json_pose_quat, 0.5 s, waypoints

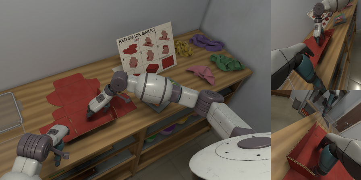R 771 22 22, 18 0 -98, -1 100 0, 49, tips 20 10 153, 20 104 154, 8 55 93. L 622 255 121, 1 -1 -100, -79 61 -1, 85, tips 21 14 152, 22 -130 153, 8 -54 93. Base. Camera 115 306 1034, 52 -41 -75, -53 -84 10
{"right": {"position": [0.771, 0.022, 0.022], "rotation": [0.091, -0.007, 0.996, 0.001], "gripper": 0.049, "thumb": [0.020, 0.010, 0.153], "index": [0.020, 0.104, 0.154], "middle": [0.008, 0.055, 0.093]}, "left": {"position": [0.622, 0.255, 0.121], "rotation": [0.002, -0.442, 0.897, -0.006], "gripper": 0.085, "thumb": [0.021, 0.014, 0.152], "index": [0.022, -0.130, 0.153], "middle": [0.008, -0.054, 0.093]}, "base": [0.000, 0.000, 0.000]}

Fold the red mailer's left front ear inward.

{"right": {"position": [0.772, 0.020, 0.004], "rotation": [0.085, -0.009, 0.996, -0.001], "thumb": [0.021, 0.011, 0.153], "index": [0.022, 0.106, 0.155]}, "left": {"position": [0.601, 0.268, 0.099], "rotation": [0.000, -0.539, 0.842, -0.005], "gripper": 0.086, "thumb": [0.022, 0.015, 0.152], "index": [0.022, -0.130, 0.152]}}
